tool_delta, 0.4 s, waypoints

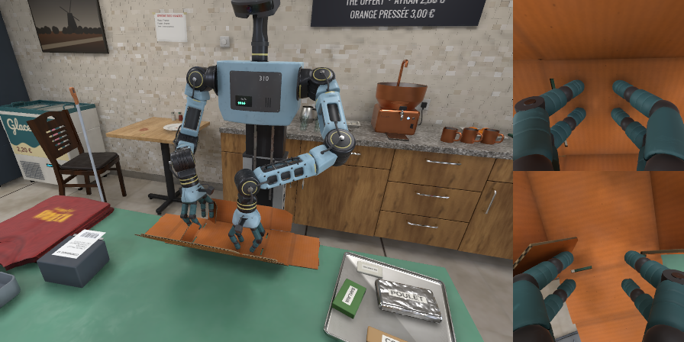R -186 537 769, 22 97 -11, -44 0 -90, 55, tips 18 -35 131, 19 36 131, -19 36 131, -19 -36 131. L -23 566 681, 0 100 0, -96 0 27, 30, tips 19 23 131, 19 -23 131, -19 -23 131, -19 23 131. Base. Camera 1364, 1 41 91, 100 -2 0

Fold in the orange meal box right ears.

R417531479500500500527t500483500i500510500m500509500r500491500 L499499506500500500501t500500500i500501500m500499500r500502501 B500500500
